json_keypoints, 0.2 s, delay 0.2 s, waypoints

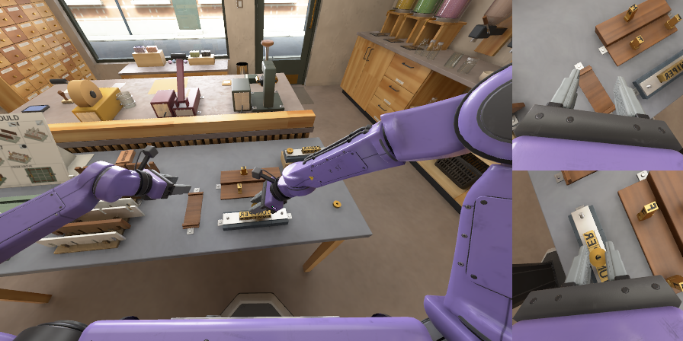R 423 2 937, 8 58 -81, 99 -13 0, 27. L 472 252 996, 53 -37 -77, -57 -82 0, 56. Base. Camera 129 -1 1458, 66 -1 -75, -1 -100 0
{"right": {"points": [413.8, -66.6, 1035.1, 399.7, 5.5, 937.4, 446.3, -0.7, 937.4]}, "left": {"points": [408.8, 296.0, 1087.9, 450.4, 220.8, 995.8, 493.9, 283.4, 996.0]}, "base": [0.0, 0.0, 0.000]}

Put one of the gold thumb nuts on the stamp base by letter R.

{"right": {"points": [406.2, 25.8, 1025.2, 399.4, 96.6, 928.1, 419.4, 95.7, 928.1]}, "left": {"points": [408.4, 295.7, 1087.8, 450.0, 220.4, 995.9, 493.6, 282.9, 996.0]}, "base": [-0.2, 0.0, 0.000]}
